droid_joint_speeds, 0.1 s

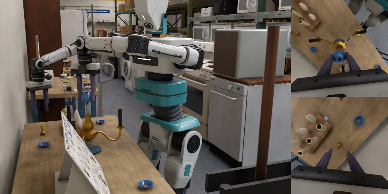R joints 100 56 -116 70 -78 75 -89, 525 -451 146, 0 0 -100, 98 18 0, 60. L joints 103 -2 -93 76 -77 90 -65, 436 -79 269, 0 0 -100, -61 79 0, 51. Torso joints 394. Base. Camera 1129 1210 597, -62 -76 -22, -77 63 0

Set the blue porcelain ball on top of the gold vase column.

[0.00, 0.00, 0.00, -0.01, 0.00, 0.00, 0.00, 0.53, -0.04, 0.00, -0.03, 0.01, -0.03, -0.04, 0.00, 0.64, 0.000, 0.000, 0.000, 0.00]
